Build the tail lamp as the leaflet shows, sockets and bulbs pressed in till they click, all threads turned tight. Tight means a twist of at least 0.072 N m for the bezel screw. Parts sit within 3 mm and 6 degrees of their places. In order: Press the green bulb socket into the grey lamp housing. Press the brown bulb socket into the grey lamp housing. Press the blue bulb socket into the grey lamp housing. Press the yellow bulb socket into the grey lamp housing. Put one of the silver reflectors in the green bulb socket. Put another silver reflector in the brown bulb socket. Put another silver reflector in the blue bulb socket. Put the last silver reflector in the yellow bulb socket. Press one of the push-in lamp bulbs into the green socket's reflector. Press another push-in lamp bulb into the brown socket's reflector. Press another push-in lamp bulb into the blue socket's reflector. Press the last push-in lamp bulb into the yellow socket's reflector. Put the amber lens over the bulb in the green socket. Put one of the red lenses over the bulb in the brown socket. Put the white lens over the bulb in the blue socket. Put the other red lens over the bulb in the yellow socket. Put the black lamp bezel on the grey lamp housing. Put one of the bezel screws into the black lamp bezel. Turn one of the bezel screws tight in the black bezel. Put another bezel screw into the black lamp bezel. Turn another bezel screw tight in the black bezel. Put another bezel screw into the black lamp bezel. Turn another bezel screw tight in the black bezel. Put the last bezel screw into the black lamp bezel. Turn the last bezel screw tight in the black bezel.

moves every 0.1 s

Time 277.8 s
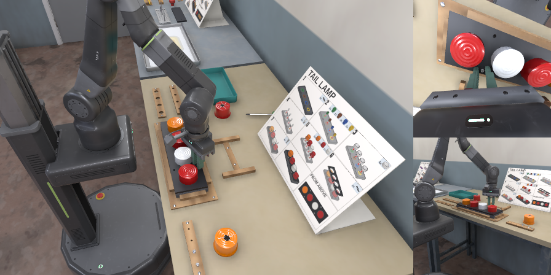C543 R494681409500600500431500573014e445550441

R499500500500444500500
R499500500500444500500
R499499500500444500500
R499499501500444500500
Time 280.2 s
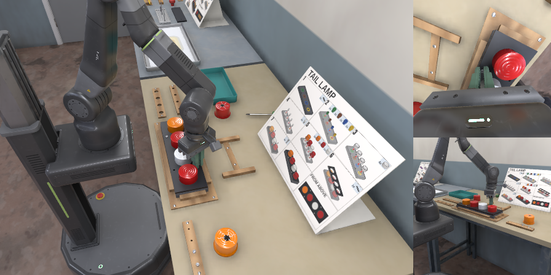C543 R494681409500600500420500440007e445550441

R499500501500552500500
R500500501500552500500
R500500501500552500500
R500500501500552500500
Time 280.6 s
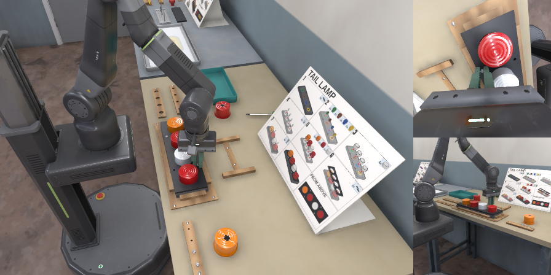C543 R494681409500600500401500513007e445550441

R500500501500552500500
R500500500500551500500
R500500500500551500500
R500500500500552500500
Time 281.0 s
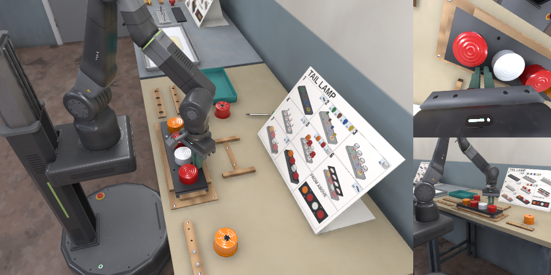C543 R494681409500600500438500578007e445550441

R500500500500552500500
R500500500500552500500
R500500500500552500500
R500500500500552500500
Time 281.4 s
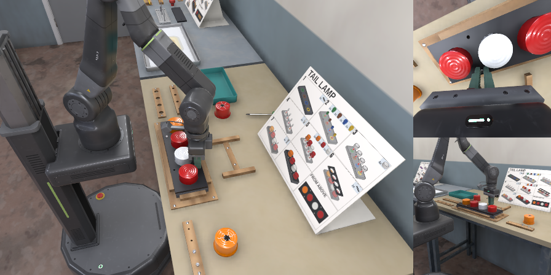C543 R494681409500600500511500599007e445550441

R500500500500552500500
R500500500500552500500
R500500500500552500500
R500500499500551500500
